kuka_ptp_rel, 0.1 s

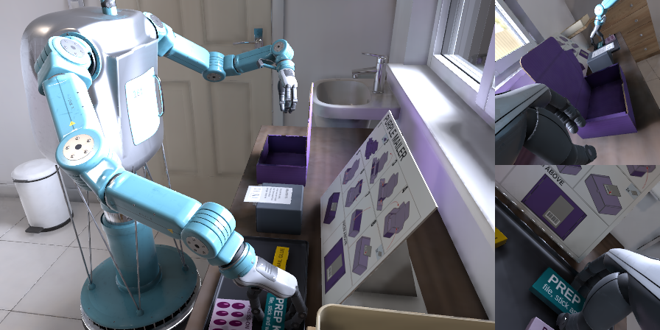R joints 55 50 -38 43 75 -45 -24, 600 -548 19, 0 0 -100, 100 0 0, 35, tips 15 20 124, 21 70 125, 4 71 125. L joints 49 41 -22 81 89 -82 -44, 543 258 137, -7 -23 -97, -48 86 -17, 30, tips 15 -24 125, 21 -69 126, 4 -70 126. Torso joints 265. Base. Camera 657 -1038 586, -17 87 -46, 98 18 -4

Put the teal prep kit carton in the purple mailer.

R: PTP_REL {A1 0.91, A2 1.71, A3 -2.89, A4 1.99, A5 1.38, A6 0.02, A7 1.93}
R: GRIP(20.1)
L: PTP_REL {A1 0.00, A2 0.04, A3 0.03, A4 0.10, A5 0.02, A6 -0.02, A7 0.06}
